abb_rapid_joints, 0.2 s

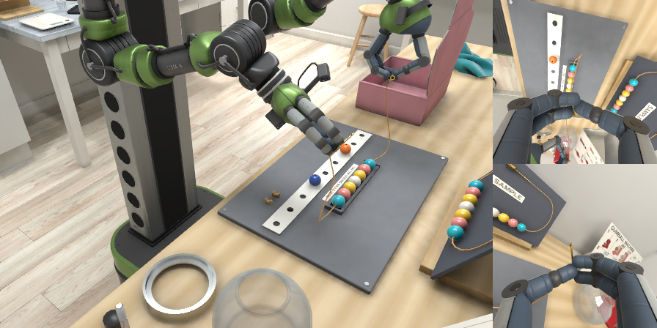R joints -3 -7 118 9 -63 46, 612 -229 184, 91 -33 -24, -5 -67 74, 0, tips 0 -6 129, 12 5 130, -12 5 130. L joints -17 17 110 -3 -82 -154, 593 41 196, 7 -27 -96, 100 8 5, 0, tips 0 7 129, 12 -3 128, -12 -9 131. Torso joints 648. Base. Camera 805 -717 523, -49 65 -59, 80 60 0
T_ROB_R: MoveAbsJ [-3.2,-7.4,118.3,8.9,-62.6,45.7], vmax, fine, tool0;
T_ROB_R: g_MoveTo 0.0;
T_ROB_R: Set_thumb [0.0,-5.7,128.6];
T_ROB_R: Set_index [11.5,5.1,130.4];
T_ROB_R: Set_middle [-11.5,5.2,130.5];
T_ROB_L: MoveAbsJ [-16.6,17.0,109.9,-3.2,-81.6,-154.1], vmax, fine, tool0;
T_ROB_L: g_MoveTo 0.0;
T_ROB_L: Set_thumb [0.0,7.1,129.0];
T_ROB_L: Set_index [11.5,-2.5,127.9];
T_ROB_L: Set_middle [-11.5,-8.7,131.2];
Set_torso [647.9];
Set_base [0.0,0.0,0.0];

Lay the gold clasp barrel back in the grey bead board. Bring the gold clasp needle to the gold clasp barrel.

T_ROB_R: MoveAbsJ [-0.5,-10.0,116.5,13.8,-57.5,21.9], vmax, fine, tool0;
T_ROB_R: Set_thumb [0.0,3.4,122.5];
T_ROB_R: Set_index [11.5,-3.9,124.5];
T_ROB_R: Set_middle [-11.5,-2.2,125.9];
T_ROB_L: MoveAbsJ [-20.4,20.6,104.8,-3.9,-84.9,-153.8], vmax, fine, tool0;
T_ROB_L: Set_thumb [0.0,3.0,126.7];
T_ROB_L: Set_index [11.5,-1.7,127.2];
T_ROB_L: Set_middle [-11.5,3.0,122.4];
Set_base [0.0,-0.1,0.0];
